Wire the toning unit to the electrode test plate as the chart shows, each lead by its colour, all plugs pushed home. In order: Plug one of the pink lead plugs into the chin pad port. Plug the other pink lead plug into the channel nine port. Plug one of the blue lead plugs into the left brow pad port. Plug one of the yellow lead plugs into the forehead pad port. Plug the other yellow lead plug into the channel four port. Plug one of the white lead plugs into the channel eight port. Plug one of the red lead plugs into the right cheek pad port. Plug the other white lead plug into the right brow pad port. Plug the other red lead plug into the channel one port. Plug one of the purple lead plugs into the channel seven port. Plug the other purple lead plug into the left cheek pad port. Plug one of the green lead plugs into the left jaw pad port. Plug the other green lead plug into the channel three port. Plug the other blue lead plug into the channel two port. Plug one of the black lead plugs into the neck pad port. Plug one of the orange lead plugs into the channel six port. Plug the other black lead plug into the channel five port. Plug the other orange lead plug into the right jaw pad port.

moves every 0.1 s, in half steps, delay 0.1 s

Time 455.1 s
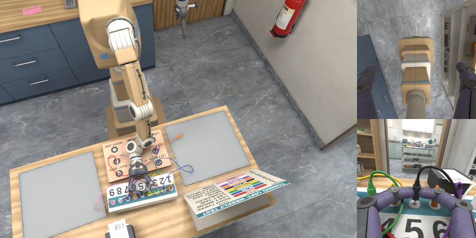C561 R469803313522504403403495477005t500489630i500510630e467746396 L514741524500600500525500403126t500575646i500426647e483660566

R501510502498500497500
hold
hold
R500510500
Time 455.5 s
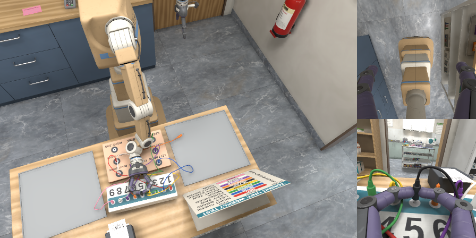C561 R469804313523504403403495477005t500489630i500510630e467747397 L514741524500600500525500403126t500575646i500426647e483660566

R500514500499500498500
R500516500
R500518500499500498500
R500518500
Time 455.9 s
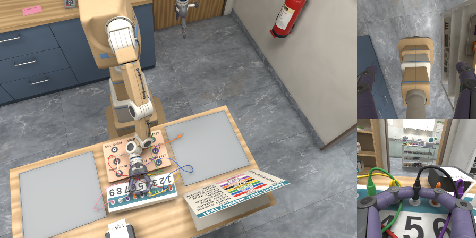C561 R469805313523505403403495477005t500489630i500510630e467747397 L514741524500600500525500403126t500575646i500426647e483660566

hold
hold
hold
R501512502503500498500
